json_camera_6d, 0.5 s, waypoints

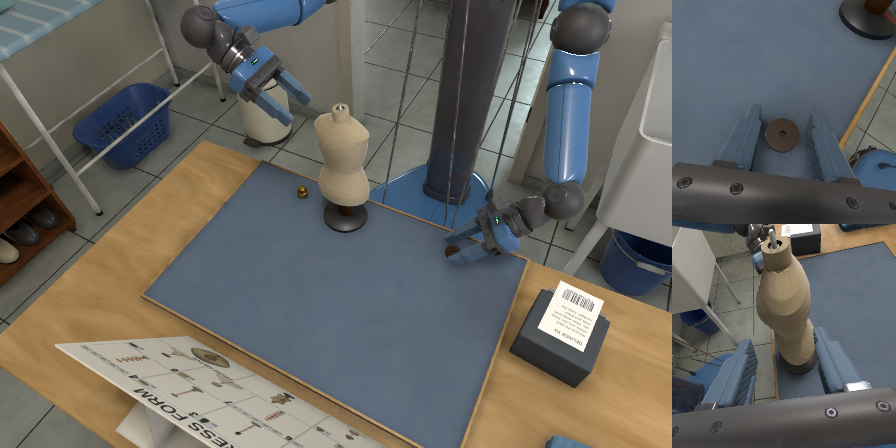R -78 -222 893, 76 63 15, -48 70 -53, 57. L 244 51 963, -76 42 49, -2 -78 63, 44. Base. Camera 821, -5 -62 -78
{"right": {"position": [-0.078, -0.222, 0.893], "rotation": [0.435, -0.330, -0.838, -0.480, 0.702, -0.526], "gripper": 0.057}, "left": {"position": [0.244, 0.051, 0.963], "rotation": [-0.650, -0.467, -0.600, -0.022, -0.777, 0.629], "gripper": 0.044}, "base": [0.000, 0.000, 0.000]}

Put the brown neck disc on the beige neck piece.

{"right": {"position": [-0.078, -0.222, 0.893], "rotation": [0.435, -0.330, -0.838, -0.480, 0.702, -0.526], "gripper": 0.057}, "left": {"position": [0.244, 0.050, 0.963], "rotation": [-0.651, -0.466, -0.599, -0.023, -0.777, 0.629], "gripper": 0.025}, "base": [0.000, 0.000, 0.000]}
